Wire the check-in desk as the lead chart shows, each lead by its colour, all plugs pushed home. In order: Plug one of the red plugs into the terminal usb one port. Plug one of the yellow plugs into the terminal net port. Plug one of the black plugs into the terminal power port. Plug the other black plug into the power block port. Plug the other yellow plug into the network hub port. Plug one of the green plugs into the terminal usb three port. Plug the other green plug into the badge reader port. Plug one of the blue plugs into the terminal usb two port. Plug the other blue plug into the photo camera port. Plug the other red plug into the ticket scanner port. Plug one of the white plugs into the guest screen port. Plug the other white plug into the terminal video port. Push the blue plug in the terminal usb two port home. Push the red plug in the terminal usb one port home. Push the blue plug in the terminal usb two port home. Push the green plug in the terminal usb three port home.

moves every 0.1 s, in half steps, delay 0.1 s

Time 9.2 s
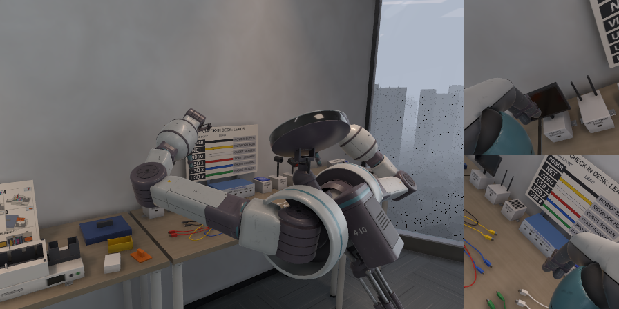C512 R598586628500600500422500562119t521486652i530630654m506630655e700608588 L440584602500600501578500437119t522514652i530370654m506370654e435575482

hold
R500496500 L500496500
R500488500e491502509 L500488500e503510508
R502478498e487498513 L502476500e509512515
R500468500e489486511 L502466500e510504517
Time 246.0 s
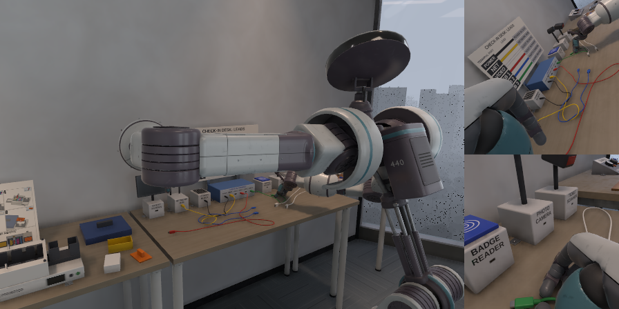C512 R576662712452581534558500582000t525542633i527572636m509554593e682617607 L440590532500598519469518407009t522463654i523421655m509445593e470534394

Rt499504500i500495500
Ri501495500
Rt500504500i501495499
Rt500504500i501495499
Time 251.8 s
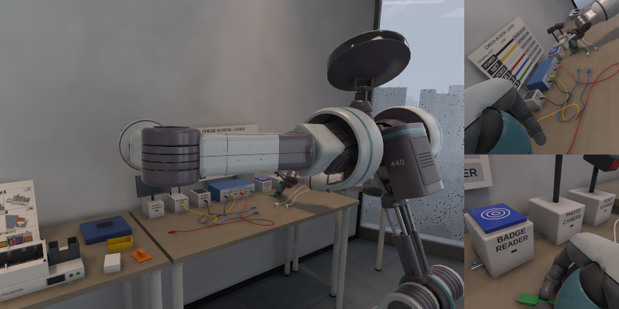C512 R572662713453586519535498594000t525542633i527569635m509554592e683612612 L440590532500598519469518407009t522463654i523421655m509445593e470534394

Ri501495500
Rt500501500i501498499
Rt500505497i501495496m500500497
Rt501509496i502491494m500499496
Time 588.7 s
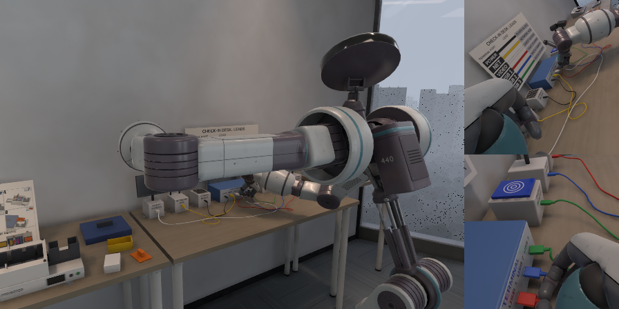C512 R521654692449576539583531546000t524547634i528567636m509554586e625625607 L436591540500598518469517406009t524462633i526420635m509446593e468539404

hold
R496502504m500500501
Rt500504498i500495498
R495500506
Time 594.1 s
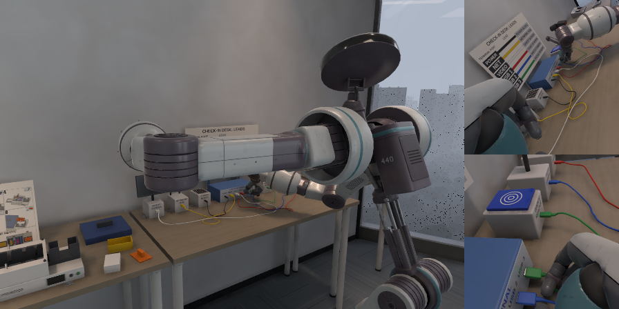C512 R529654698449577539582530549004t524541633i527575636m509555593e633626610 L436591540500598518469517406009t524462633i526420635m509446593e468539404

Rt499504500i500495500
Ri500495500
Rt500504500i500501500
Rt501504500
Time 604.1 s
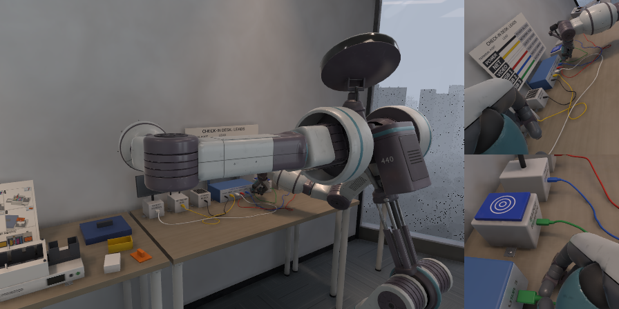C512 R537654703443575533579539548000t523550633i529569634m509556579e640627610 L436591540500598518469517406009t524462633i526420635m509446593e468539404

R493500507t503517490i501484491
R493500509t504518490
R493500509e497492508
R491500511i502483491e497492510
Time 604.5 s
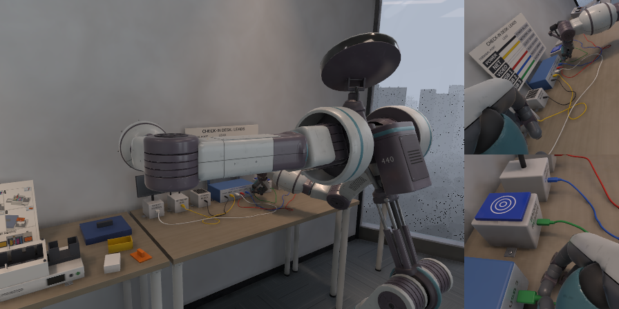C512 R537654703443575533579539548000t523551632i529569634m509556579e639627610 L436591540500598518469517406009t524462633i526420635m509446593e468539404

Re493492507
R500502500
R500502500
Rt505518489
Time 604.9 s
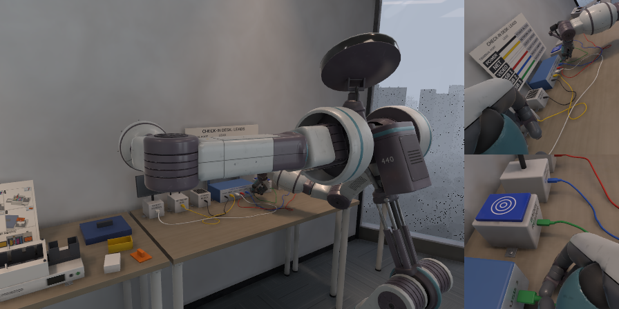C512 R537654703443575533579539548000t522551633i528568634m509556579e640626611 L436591540500598518469517406009t524462633i526420635m509446593e468539404

Rt504516491i503485492
Rt504514492i503487493m500500501
Rt504511494i502490495m500499502
Rt504510495i502491496
R498500502t503502497i501498498m500499505
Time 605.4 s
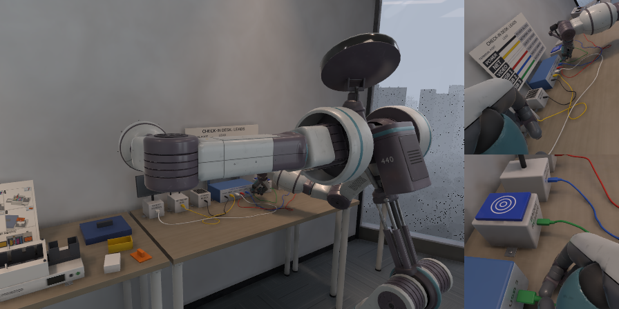C512 R537654703443575533579539548000t522551633i528568635m509555581e640627611 L436591540500598518469517406009t524462633i526420635m509446593e468539404

Rt502491501i499507500m500500507
R500500502t501487500i498511500m499501509
Rt501487501i498511501m500500508
R502502498t501491500m500499506
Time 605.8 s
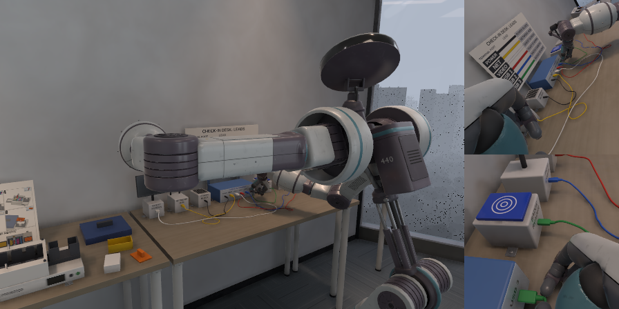C512 R537654703443575533578539548004t524541633i527576635m508555589e640626611 L436591540500598518469517406009t524462633i526420635m509446593e468539404

Rt500497500i499502501m500500502
R500498498m500500501
R502492496t500501500i500499500
R505480492t500501500
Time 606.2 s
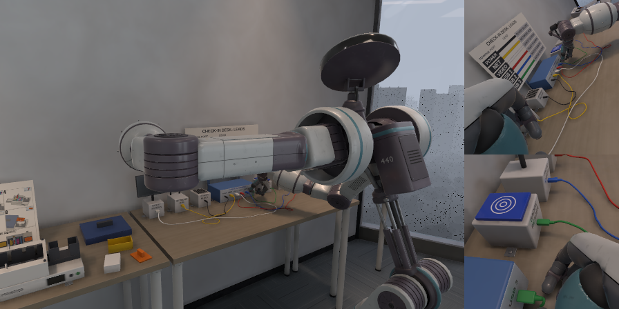C512 R537654703443575533578539548011t524536633i526580636m509555592e640627611 L436591540500598518469517406009t524462633i526420635m509446593e468539404

R510464485
R515440467
R521426450503500494500
R523424436510500485500e517494508
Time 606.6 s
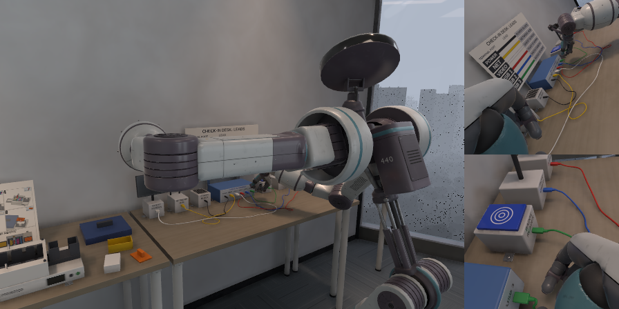C512 R541642696444575534579537549010t524537633i526580635m509555593e644627610 L436591540500598518469517406009t524462633i526420635m509446593e468539404

R519428428514500477500e513490513
R518434423517500472500e507486515
R515444431515500473500
R511460451510500481500
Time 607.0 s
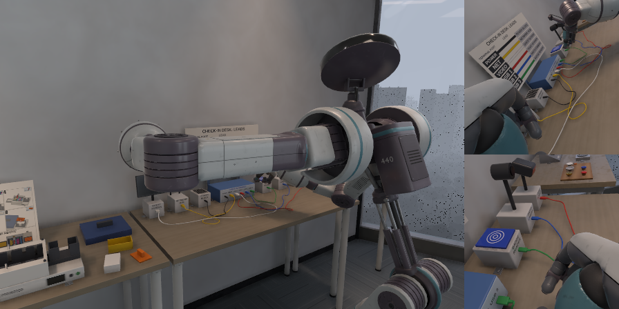C512 R546627681457579544584517552010t524537633i526580635m509555593e646625613 L436591540500598518469517406009t524462633i526420635m509446593e468539404

R508476465505498488500e484516482
R501478472503498492500e449558431
R505484474503500494500e433572405
R506488477e451550427
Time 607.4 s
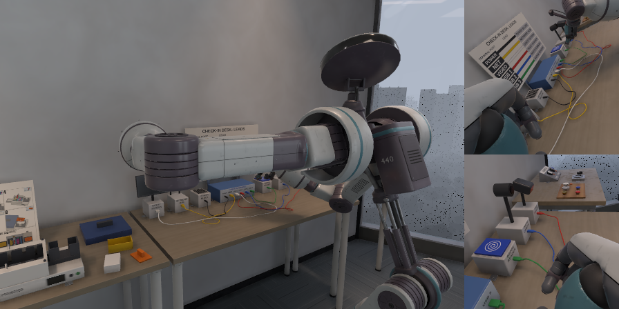C512 R547623675461580545584511553010t524537633i526580635m509555593e641630607 L436591540500598518469517406009t524462633i526420635m509446593e468539404

R506492484e476524463
R505496494e489508487
hold
R500500502
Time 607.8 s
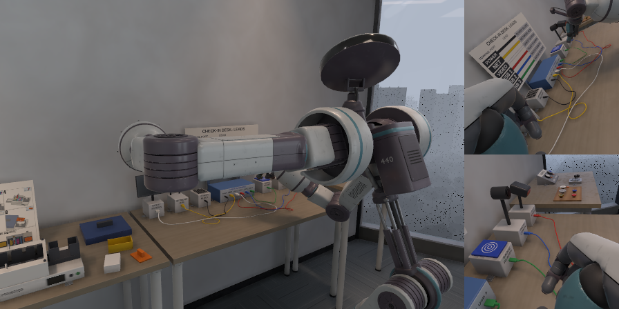C512 R548621672462580546584509553010t524537633i526580635m509555593e635637597 L436591540500598518469517406009t524462633i526420635m509446593e468540404

hold
hold
hold
hold
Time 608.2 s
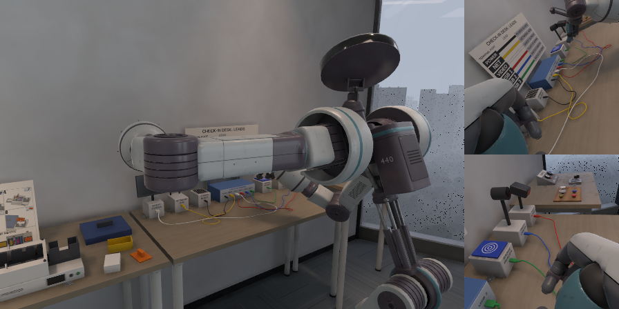C512 R548621672463580546585509553010t524537633i526580635m509555593e635637597 L436591540500598518469517406009t524462633i526420635m509446593e468539404

hold
hold
hold
hold
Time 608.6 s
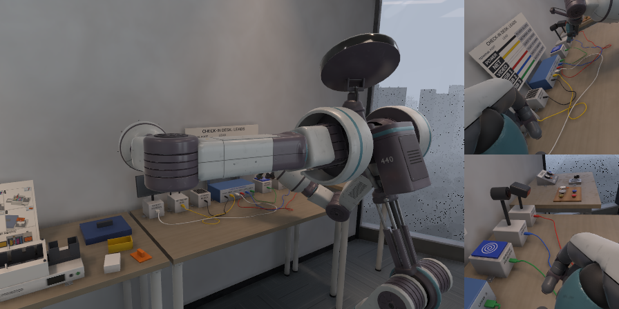C512 R548621672463580546585509553010t524537633i526580635m509555593e635637597 L436591540500598518469517406009t524462633i526420635m509446593e468539404

hold
hold
hold
hold
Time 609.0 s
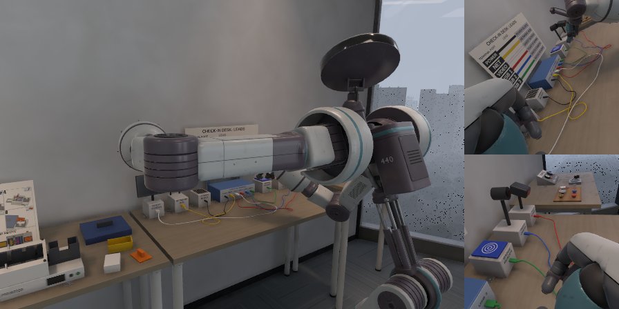C512 R548621672463580546585509553010t524537633i526580635m509555593e635637597 L436591540500598518469517406009t524462633i526420635m509446593e468539404

done
